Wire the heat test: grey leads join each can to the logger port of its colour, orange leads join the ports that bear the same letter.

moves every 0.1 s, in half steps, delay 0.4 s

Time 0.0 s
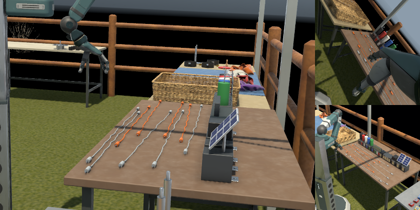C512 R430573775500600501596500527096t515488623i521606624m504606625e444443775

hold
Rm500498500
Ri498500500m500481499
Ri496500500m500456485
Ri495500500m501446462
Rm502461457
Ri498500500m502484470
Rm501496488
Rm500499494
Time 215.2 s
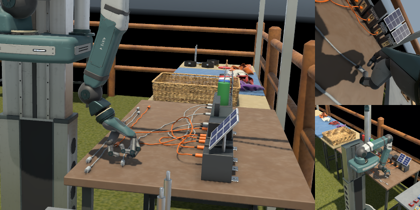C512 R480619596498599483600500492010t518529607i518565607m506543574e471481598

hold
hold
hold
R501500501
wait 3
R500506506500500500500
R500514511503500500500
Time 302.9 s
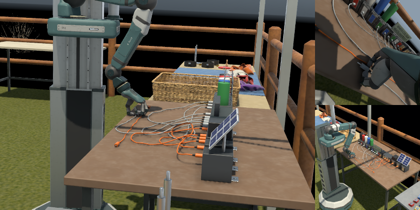C512 R483625765501600504596500472010t518529607i518564607m507543574e489492759

Ri500496501
R500506500i500496501m499500501
Rt500502500i500501500
R496506502
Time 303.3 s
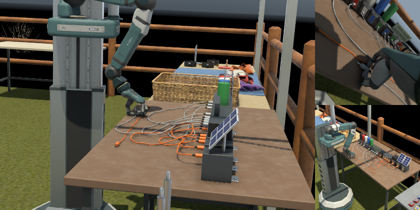C512 R483625765501600504596500472010t518529607i518564607m507543574e489492759

Rt500502500i500501501
Rt500499499i500498500
Rt501506495i502491497m500500497
Rt500502500i500496501m501500500
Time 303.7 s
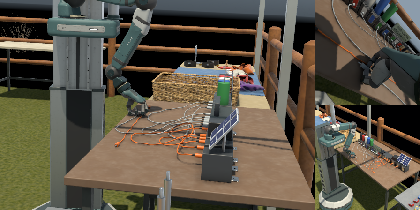C512 R484625765502600504596499472004t518534607i518562607m506543574e489492759

Rt500500501i499503502m500500501
Rt501506497i501494498m500501500
Rt502515491i503486493m500500497
Rt503520486i504480488
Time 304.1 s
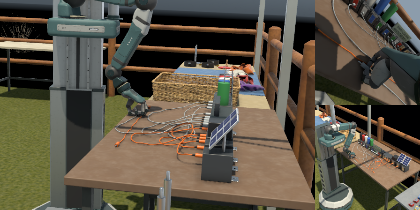C512 R484625765502600504596499472002t518536605i518561606m506543574e489492759

Rm500500497
Rt503520487i501480488m500500497
Rm500500497
Rt503520487m500500497
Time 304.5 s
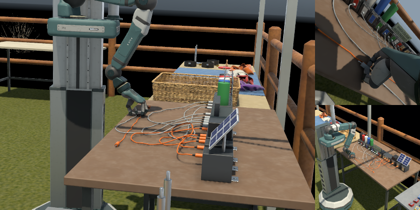C512 R483625765502600504596500472000t518538605i520560606m506544572e489492759

R497506497m500500497
hold
R497500497m500500497
R497492497
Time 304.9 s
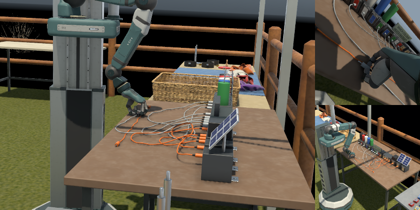C512 R483625766501600504596500472000t518539605i519560606m506544569e489492760

R500476497501502501500
R506458500504504501500t502521485i504479486m500501499
R527450500513516504500
R551450498523530508500
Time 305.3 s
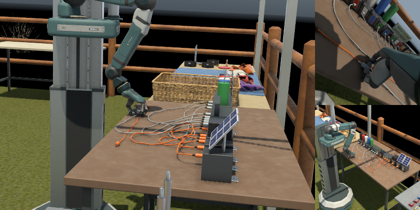C512 R483624766501600504596500472000t518539605i519559607m506544565e489491760

R568460498531540510500
R576472500533544512500
R576482500532546513500
R572486499532548513500
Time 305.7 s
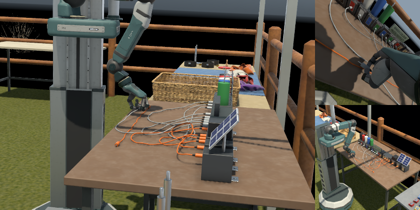C512 R486617765500600508594503467000t518539605i519559607m506545563e489482760

R569488499529550513500
R568488500526550513500
R568488500525552515500
R569488499523552516500
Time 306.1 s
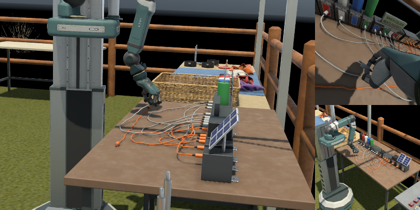C512 R501610767498595532578521441000t518539605i519559607m506545563e487467762

R571488500520552516500
R574488503518552516500
R581486504515554516500
R582484503513550515500
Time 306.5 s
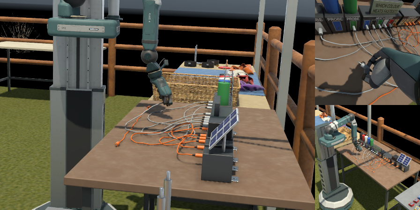C512 R517607768505586550548542423000t518539605i519559607m506545563e486463764

R568486503508538512500
R548492504506524508500
R526494502502512504500
hold
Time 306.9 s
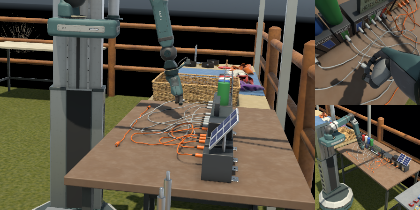C512 R534604769516580558509557419000t518539605i519559607m506545563e487464767

hold
hold
hold
R500500500 B496500500
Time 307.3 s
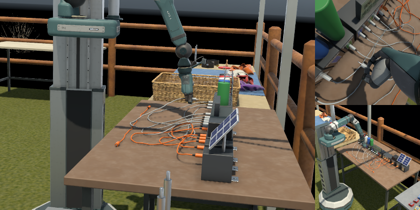C512 R546602770522579558488561421000t518539605i519559607m506545563e488468769

B485500500
B475500500
B474500500
B484500500
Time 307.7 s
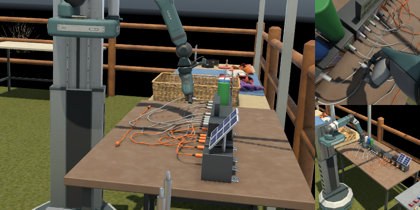C512 R546602770522579558488561421000t518539605i519559607m506545563e488468769

hold
hold
hold
hold
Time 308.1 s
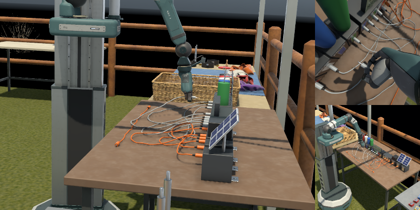C512 R545602780522579557489560421000t518539605i519559607m506545563e488468777

hold
hold
R504518498500502497500
R511536502500506492500
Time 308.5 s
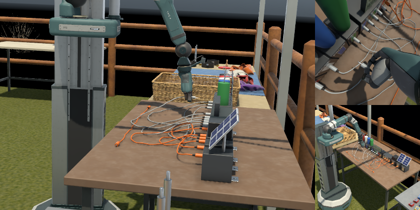C512 R545602779522579558488561421000t518539605i519559607m506545563e488468778

R520554505501510487500
R528564502501514484500
R535560497501514482500t504521485
R542546496501514482500
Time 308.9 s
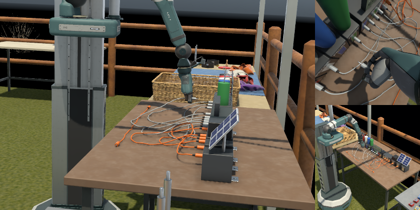C512 R546605779524578557489561422000t518539605i519559607m506545563e488469778

R537528496501510487500
R525512496501506493500
R514504497
R507502498
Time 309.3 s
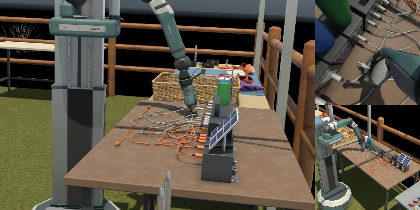C512 R554617780539574555489563423000t518539605i519559607m506545563e490482779

hold
hold
hold
R504492496499492507500
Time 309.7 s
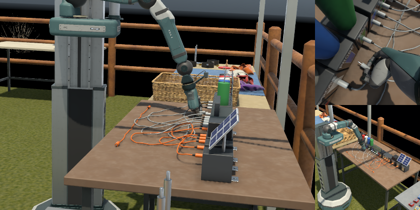C512 R559620779544572554488564424000t518539605i519559607m506545563e491489779

R510486490498484517500
R512484490498482520500
R511486491498482520500
R508490494499488513500
R506496497
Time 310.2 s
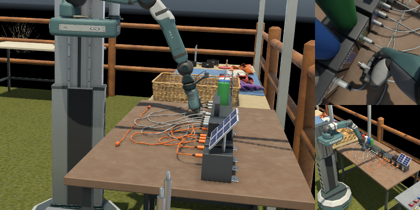C512 R560619779541573554489563423000t518539605i519559607m506545563e491489779

R507500498
R510500498
R511500497
R510500498
